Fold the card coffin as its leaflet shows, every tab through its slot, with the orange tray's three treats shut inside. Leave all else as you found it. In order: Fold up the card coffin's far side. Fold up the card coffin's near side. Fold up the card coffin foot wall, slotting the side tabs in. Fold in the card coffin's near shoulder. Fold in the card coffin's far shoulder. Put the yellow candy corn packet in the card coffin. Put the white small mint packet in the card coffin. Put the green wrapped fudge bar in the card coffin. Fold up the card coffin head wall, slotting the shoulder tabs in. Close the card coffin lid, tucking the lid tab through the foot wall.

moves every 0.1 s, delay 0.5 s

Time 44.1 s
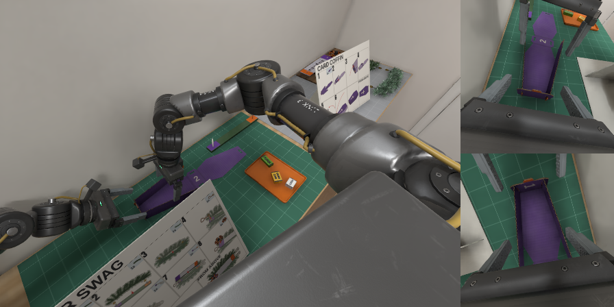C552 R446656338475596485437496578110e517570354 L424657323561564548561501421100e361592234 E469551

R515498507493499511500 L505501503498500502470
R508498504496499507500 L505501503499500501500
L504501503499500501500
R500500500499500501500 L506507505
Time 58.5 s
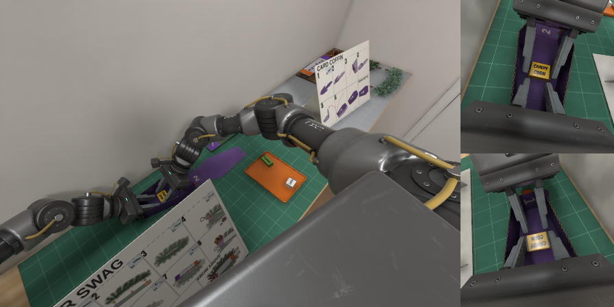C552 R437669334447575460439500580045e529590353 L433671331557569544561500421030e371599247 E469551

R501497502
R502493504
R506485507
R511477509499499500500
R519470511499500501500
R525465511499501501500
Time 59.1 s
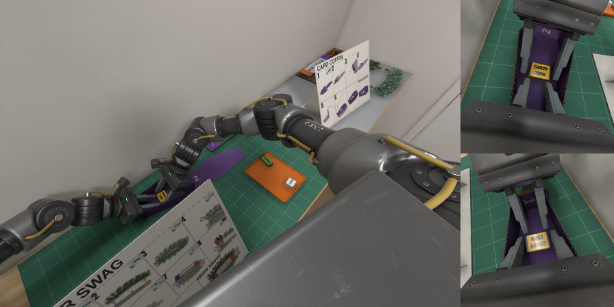C552 R436669334447575460440500580053e529590352 L432671331557569544561500421030e371599247 E469551

R536466509499502501500
R544468506498504501507
R554474502498507502500
R561478501498510502500
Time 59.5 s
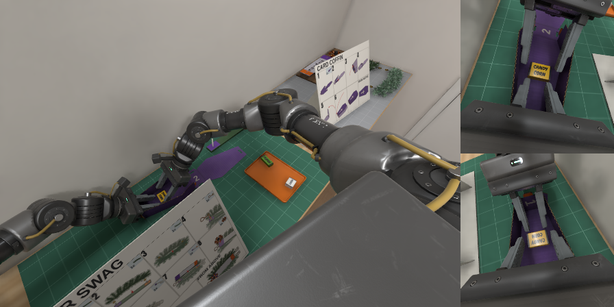C552 R439663336447575460439500580053e533587355 L433671331557569544561500421030e371599247 E469551

R565484501498512502500e581488489
R567487502498515502500
R567491503498518502500
R567494504499521501500
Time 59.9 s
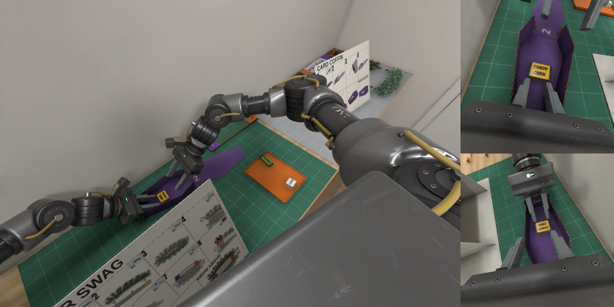C552 R453650339444573461442500582053e550580359 L433671331557569544561500421030e371599247 E469551

R566498505499524501500
R567500507499526500500
R568502508499529500500
R569504508500530499500
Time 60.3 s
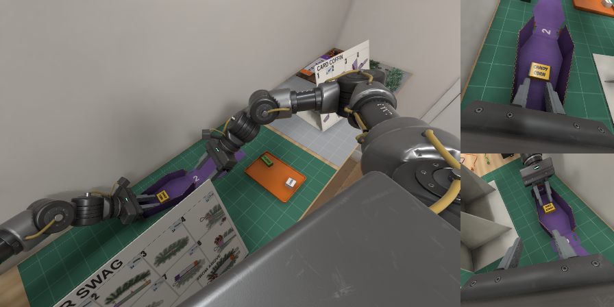C552 R478642340436571470457500590060e582575355 L432671331557569544561500421030e371599247 E469551

R569508507500530498500
R568511507499529498500
R566515507499528498500
R563517506499525497500
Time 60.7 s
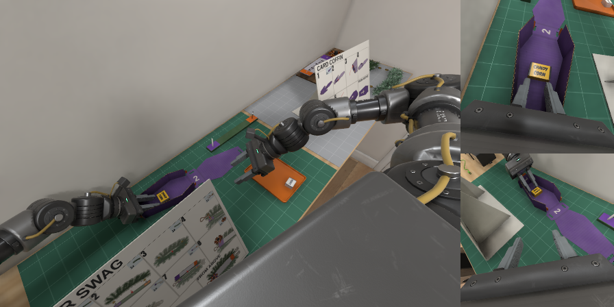C552 R506640341429570492489500599060e613569339 L432670331557569544561500421030e371599247 E469551

R554518505499520497500e510488483
R544518504499516498500
R529514503499510499500
R519510501499506499500
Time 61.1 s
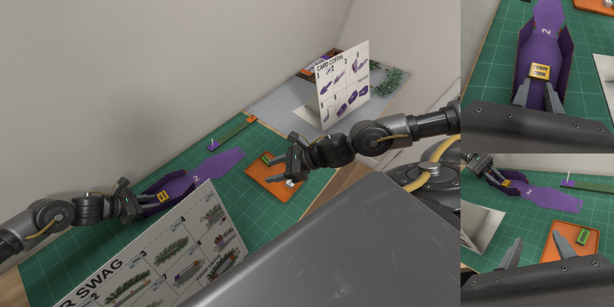C552 R534643344433571521530501595060e631556320 L432671331557569544561501421030e371599247 E469551

R508505501
hold
R499501501
hold
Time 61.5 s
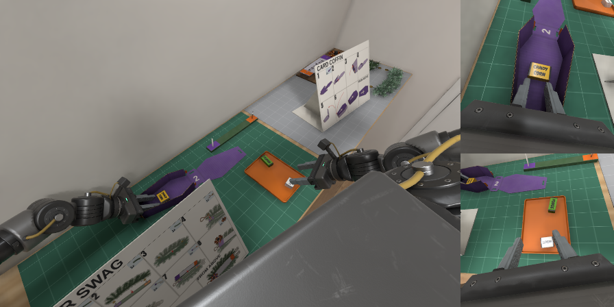C552 R557649345444574538557500582060e635550312 L432671331557569544561500421030e371599247 E469551

hold
R496508503
R493516505
R490525508500500499500
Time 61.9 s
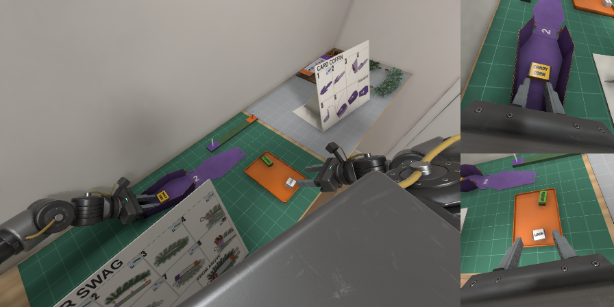C552 R562652345447574541561501579060e636549312 L432671331557569544561500421030e371599247 E469551

R488529510501500499500
R488528509
R490523507
R493516505
R495511504
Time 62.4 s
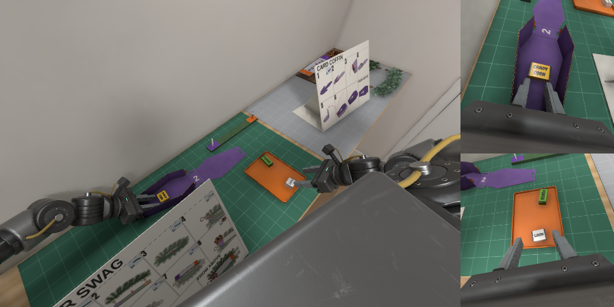C552 R560656347447574540561501579060e634552314 L432671331557569544561500421030e371599247 E469551

R497506503
hold
hold
R500500500500500500474
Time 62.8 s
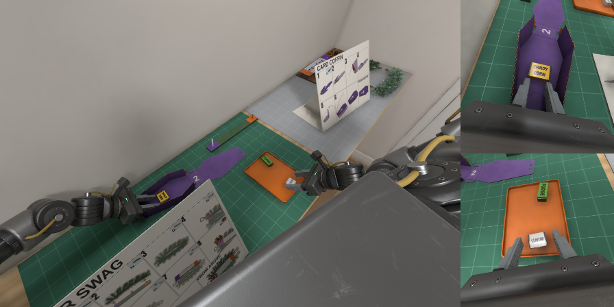C552 R556667350447574541561500579060e629562321 L432671331557569544561500421030e371599247 E469551

hold
hold
hold
hold
hold
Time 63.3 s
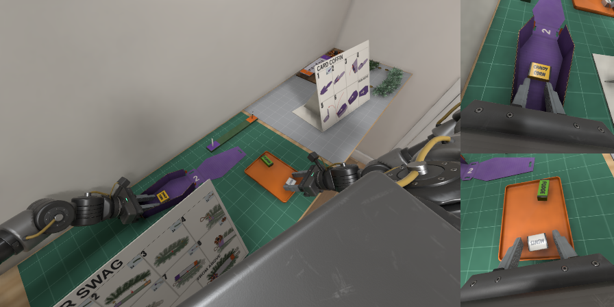C552 R555669350447574541561500579060e628565323 L432671331557569544561500421030e371599247 E469551

hold
R499500501500500500495
hold
hold
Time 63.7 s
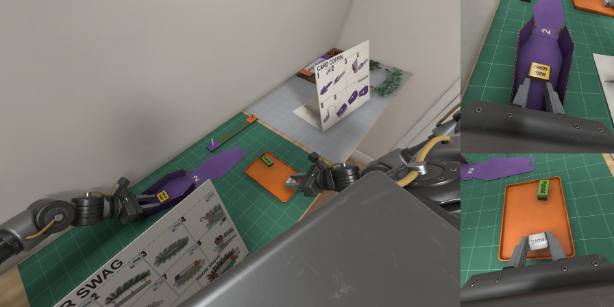C552 R555669350447574541561500579037e628565323 L432671331557569544561500421030e371599247 E469551

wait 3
R500496500
R500490500
R497482499500497500500
R490476497500492500500
R478471496500486501500
R465469495500480502500
R450470494499474502500
R439473495499469502500
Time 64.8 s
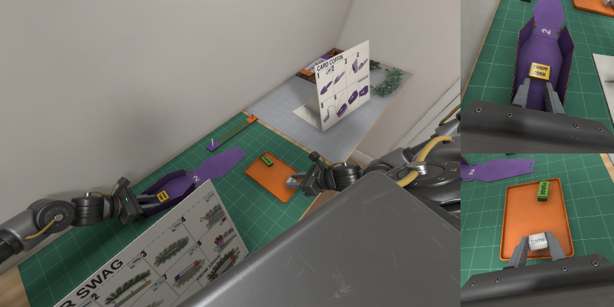C552 R556667350447574541561499579037e629564322 L432671331557569544561500421030e371599247 E469551

R431477496500468502500
R428480496500468502500
R428484497500470501500e453521547
R429487498500473500500
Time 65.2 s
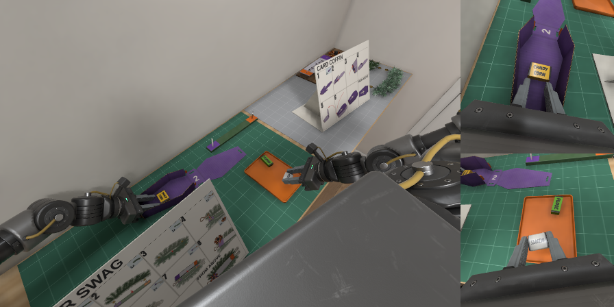C552 R548656348440573532546500589037e631558320 L432671331557569544561501421030e371599247 E469551

R429490499500475500500
R428494500500477499500
R429499501500479499500
R428503501500481498500
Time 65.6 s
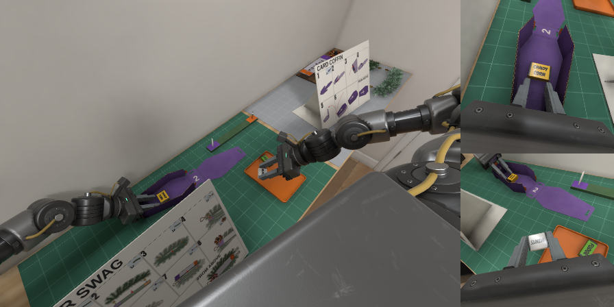C552 R522646346430571503505500600037e622564330 L432671331557569544561500421030e371599247 E469551

R432509502501484498500
R436512503502486498500e420502516
R447515502502489498500
R457514503502492499500
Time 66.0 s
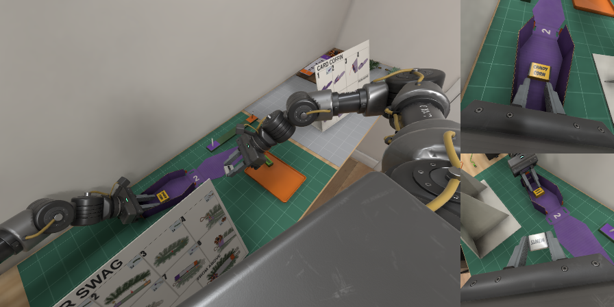C552 R493641345433571478469500595037e597571349 L432670331557569544561500421030e371598247 E469551

R471513502501496499500
R482509502501498499500
R493505502
hold
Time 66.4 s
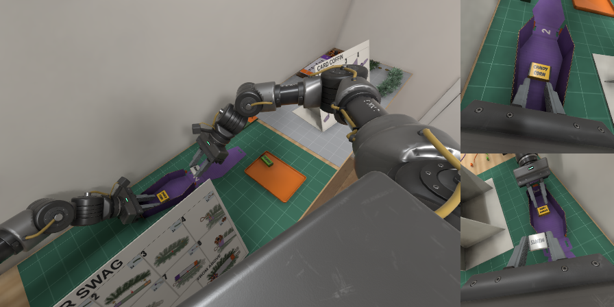C552 R466644346443573463446501584037e564574360 L433670331557569544561500421030e371599247 E469551

R500501501
hold
hold
R497506499
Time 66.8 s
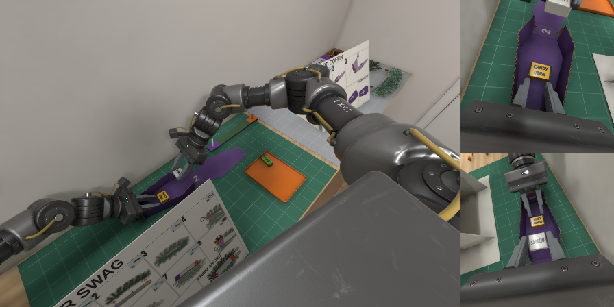C552 R453649346447574459440501580037e547575360 L433670331557569544561500421030e371599247 E469551

R494513497
R490522493
R486528491500500501500
R485531490
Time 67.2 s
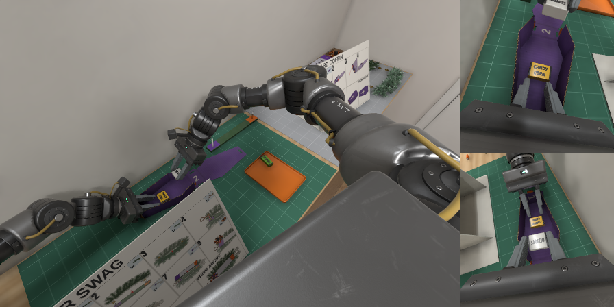C552 R452649346447575460440500580037e546575360 L432670331557569544561500421030e371599247 E469551

R486530490
R489525492500500500500
R491520494
R494513497
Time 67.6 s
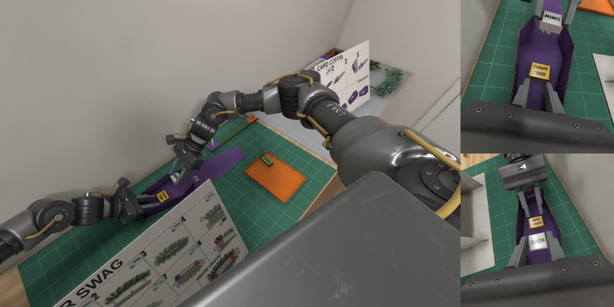C552 R449655344447574459439501580037e543578359 L432670331557569544561500421030e371599247 E469551

R496509498500500500510
R498504500500500500508
hold
R500501501
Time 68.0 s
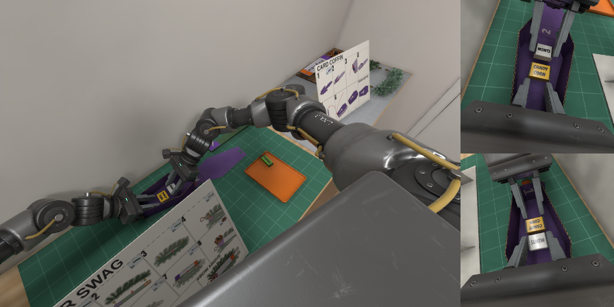C552 R444666341447574459439500579037e537586356 L433670331557569544561500421030e371599247 E469551

hold
hold
hold
R501497502
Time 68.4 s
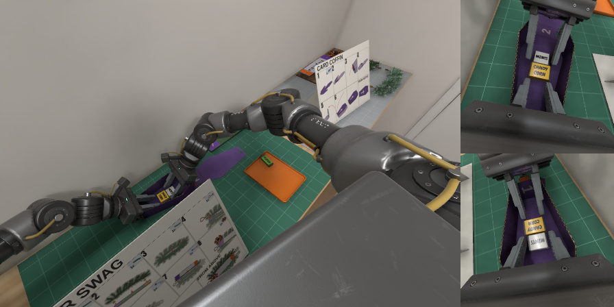C552 R443669340447574459439500579045e534588355 L432671331557569544561500421030e371599247 E469551

R503493504
R507484507
R512476509
R519468512500501500500
R527464513500502500500
R537464512499504501500
R546466511498507502497
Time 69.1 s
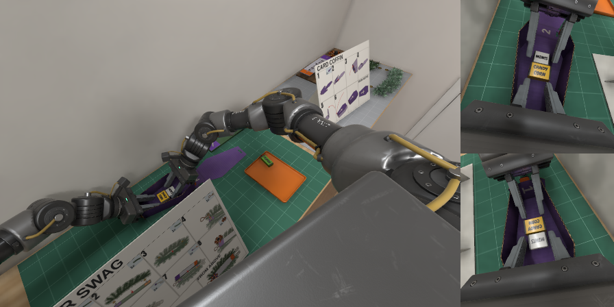C552 R444668340447574459439500579045e535587355 L433670331557569544561500421030e371599247 E469551

R555472512498512502500
R561478514498517502500
R563485516498523502500
R562490519499528502500
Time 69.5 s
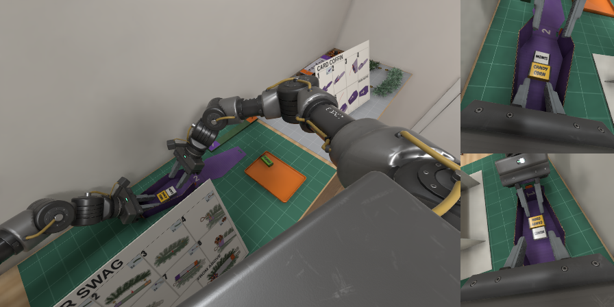C552 R451656344446574460441500580045e546580359 L433671331557569544561500421030e371599247 E469551

R559495521499532501500
R556499522499534500500
R552502521499535500500
R548505520500535499500
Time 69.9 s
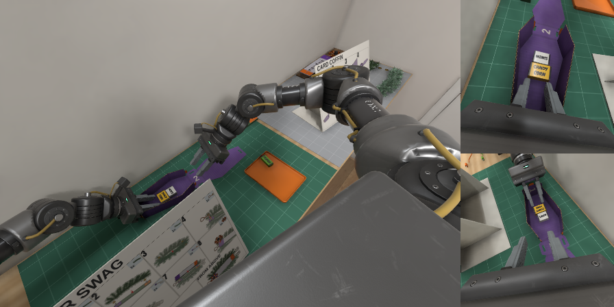C552 R472644349438572469454499589042e574574358 L432670331557569544561500421030e371599247 E469551

R547508520500535499500
R547510519499535499500
R548513518499535499500
R548516516499534498500
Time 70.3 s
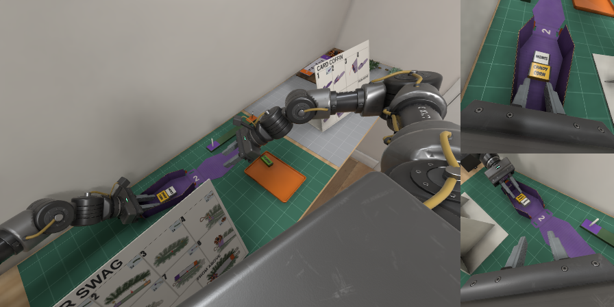C552 R497641356430571497496500600042e603571345 L432670331557569544561500421030e371599247 E469551

R545517514499530498500
R539516511499525498500
R529513508499518499500
R519510505499511499500
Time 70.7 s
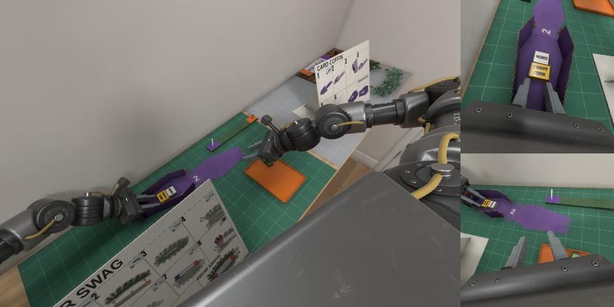C552 R517643364437572530544500590042e618567334 L432670331557569544561500421030e371599247 E469551

R509506503500505499500
hold
hold
hold
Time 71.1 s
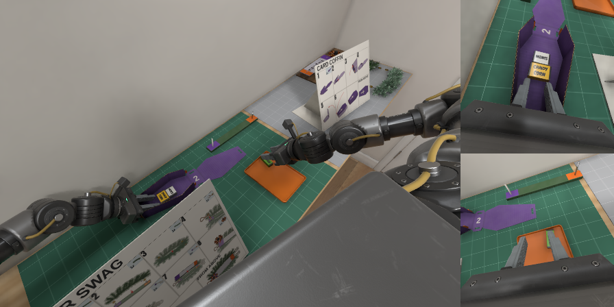C552 R536649369457574552577501564042e623566329 L432671331557569544561500421030e371599247 E469551

hold
R496508504
R494516507e490509509
R491526510
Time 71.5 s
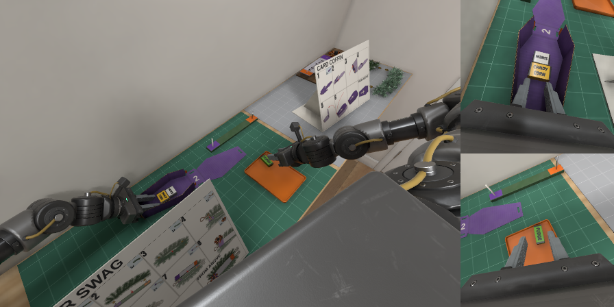C552 R541652370463574556583500555042e624566328 L432670331557569544561500421030e371599247 E469551

R490529513
R491529511
R493523510
R495517507
R496511506
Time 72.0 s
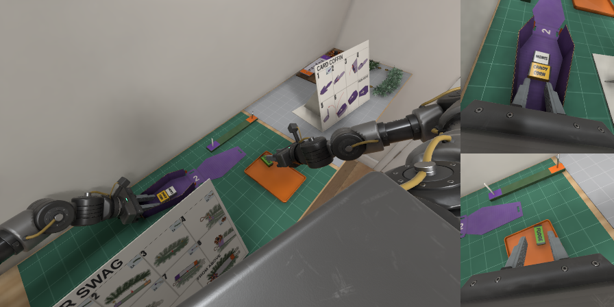C552 R540655371463574556583500556042e622568330 L432670331557569544561501421030e371599247 E469551

R497506503
R499502501499500500478
R501501501
R501500503
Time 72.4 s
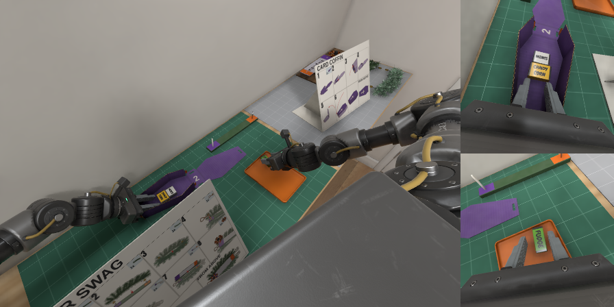C552 R536666376463574556583500556042e616575334 L432671331557569544561500421030e371599247 E469551

hold
hold
hold
R500500501500500500495
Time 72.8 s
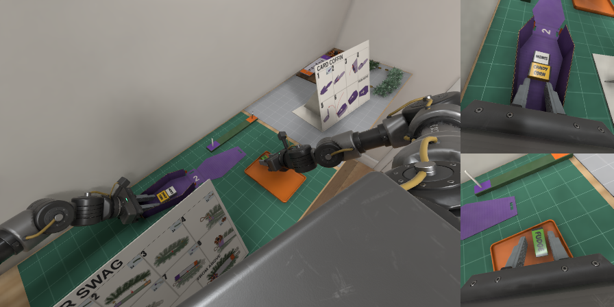C552 R536669377463574555583500556042e614578335 L432671331557569544561500421030e371599247 E469551

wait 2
R499501500
hold
R499500500
R500496500
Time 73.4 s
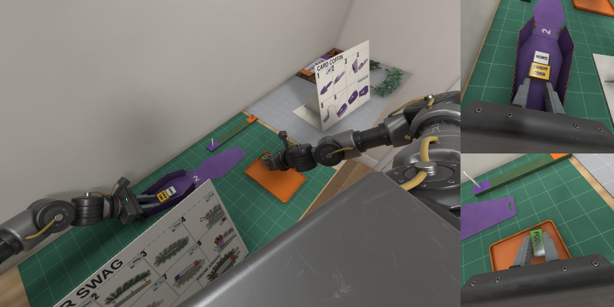C552 R536668377463575555583500556023e614577335 L432671331557569544561500421030e371599247 E469551

R500491499
R499485498500497500500
R497481496500493500500
R494480494501486500500
R489483491500479500500
R482487489500472501500
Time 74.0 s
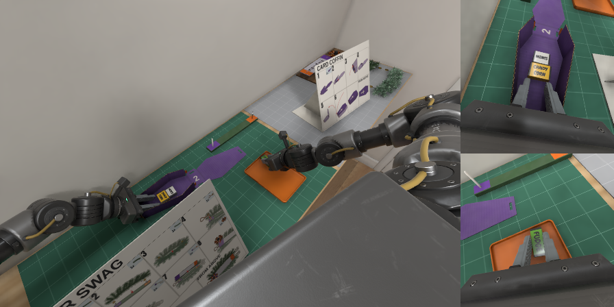C552 R536668377463575555583500556023e615577335 L432671331557569544561500421030e371599247 E469551

R475490487500468501500
R469490485501465501500
R464489482501464501500
R459486481500464502500
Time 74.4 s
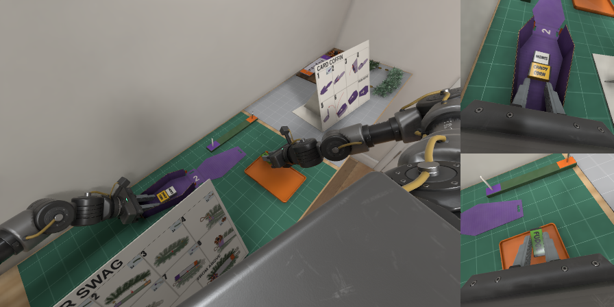C552 R535661375457574552577500564023e618572333 L432671331557569544561500421030e371599247 E469551

R453484480499464502500e471502525
R448483481499465501500
R442482483500466500500
R437485486500468500500
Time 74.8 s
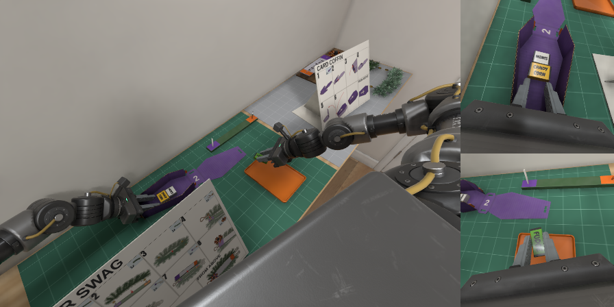C552 R526656370439573530544499590023e618569333 L432671331557569544561500421030e371599247 E469551

R433489489500471499500
R432497491500475498500
R435504493501480498500e421500524
R444509494501485498500
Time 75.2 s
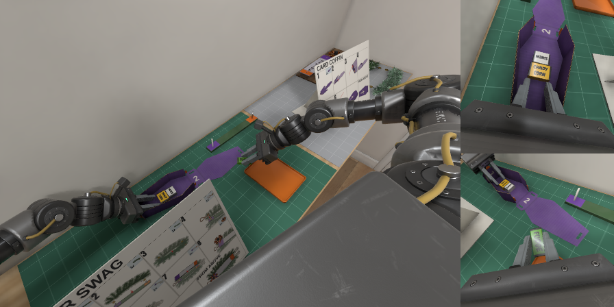C552 R508650362430571497495500600023e608570342 L432671331557569544561501421030e371599247 E469551

R455511494502489498500
R469510495502494498500
R481507497501497499500
R491504499
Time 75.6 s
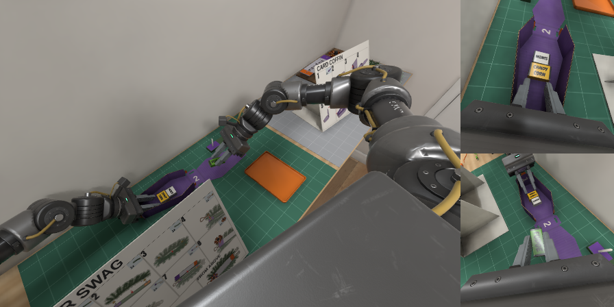C552 R482645356438572469455500589023e580572356 L432671331557569544561500421030e371599247 E469551

hold
R499501501500500500500
R500501501
hold
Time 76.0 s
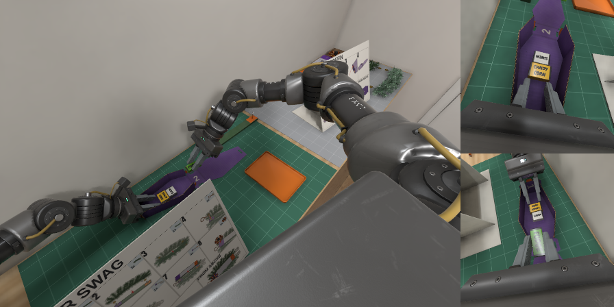C552 R464649354446574460440500580023e556573361 L433671331557569544561500421030e371599247 E469551

hold
R497506499
R493513497
R489522494
R486527492
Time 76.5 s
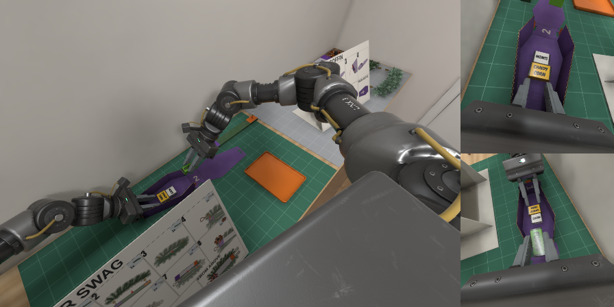C552 R461650353447574460439500580023e553573361 L432671331557569544561500421030e371599247 E469551

R486530490
R486530491
R488526492
R491520494
